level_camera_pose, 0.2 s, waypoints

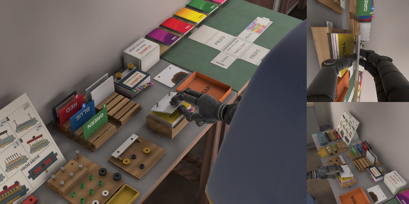R 93 1116 1218, -76 30 57, -24 -95 19, 0, tips 0 -12 176, 15 10 178, -15 10 178. Base. Camera 2028, 0 67 74, 100 0 0
R523779554424530557476405519000t500500500i500500500m500500500 B500500500

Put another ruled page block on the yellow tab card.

R523779554424531557476405519004t500497500i500503500m500503500
